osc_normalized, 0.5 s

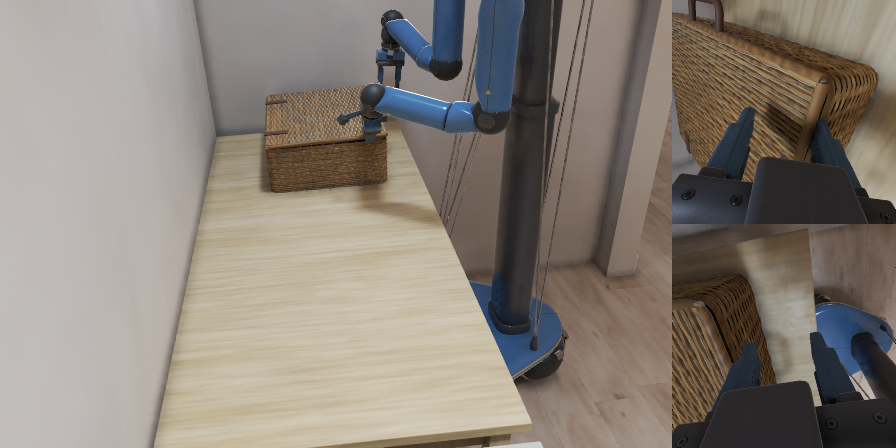R 213 -497 185, 7 0 -100, -100 0 -7, 51. L 340 -108 184, -1 -71 -71, -2 71 -71, 57. Base. Camera 558 1657 926, -5 -86 -52, -99 9 -6

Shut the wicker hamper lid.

[0.000, 0.000, 0.000, 0.000, 0.000, 0.000, -0.07, -0.004, 0.022, -0.029, 0.000, -0.021, 0.000, -0.19, 0.000, 0.000, 0.000]
